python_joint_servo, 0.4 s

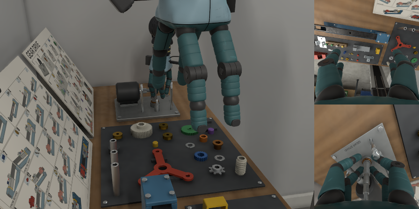R joints 28 86 -74 101 69 -46 -27, 322 -462 916, 4 -4 -100, 62 79 -1, 21, tips 19 -19 131, 19 18 131, -19 14 134, -19 -14 134. L joints 72 40 -70 98 -102 100 -36, 489 163 1156, 0 0 -100, 0 -100 0, 112, tips 19 66 131, 19 -66 131, -19 -66 131, -19 66 131. Torso joints 901. Base. Camera 627 473 1286, -28 -88 -39, -95 31 -2
right.servo_j([0.489, 1.493, -1.283, 1.771, 1.199, -0.797, -0.467])
right.gripper.move(0.021)
right.move_thumb(0.019, -0.019, 0.131)
right.move_index(0.019, 0.018, 0.131)
right.move_middle(-0.019, 0.014, 0.134)
right.move_ring(-0.019, -0.014, 0.134)
left.servo_j([1.265, 0.699, -1.220, 1.709, -1.784, 1.747, -0.620])
left.gripper.move(0.112)
left.move_thumb(0.019, 0.066, 0.131)
left.move_index(0.019, -0.066, 0.131)
left.move_middle(-0.019, -0.066, 0.131)
left.move_ring(-0.019, 0.066, 0.131)
torso.move(0.901)
base.move(0.000, 0.000, 0.000)

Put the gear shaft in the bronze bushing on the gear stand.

right.servo_j([0.488, 1.493, -1.284, 1.770, 1.200, -0.794, -0.469])
right.gripper.move(0.028)
right.move_thumb(0.019, -0.023, 0.131)
right.move_index(0.019, 0.023, 0.131)
right.move_middle(-0.019, 0.018, 0.134)
right.move_ring(-0.019, -0.018, 0.134)
